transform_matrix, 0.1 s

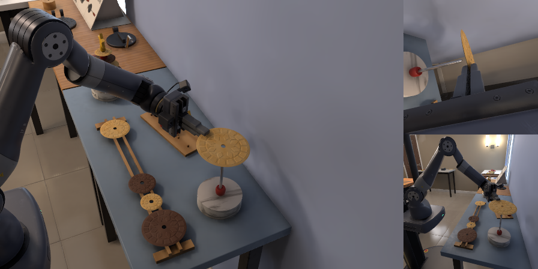R 593 -21 1094, 40 -91 -10, 3 -9 99, 4. Base. Camera 240 -704 1745, 35 68 -65, 90 -43 3
matrix: 0.914 0.034 0.405 0.593 0.406 -0.094 -0.909 -0.021 0.007 0.995 -0.100 1.094; gripper: 0.004
base: 0.000 0.000 0.000

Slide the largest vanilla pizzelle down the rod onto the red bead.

matrix: 0.914 0.034 0.405 0.594 0.406 -0.094 -0.909 -0.021 0.007 0.995 -0.099 1.084; gripper: 0.005
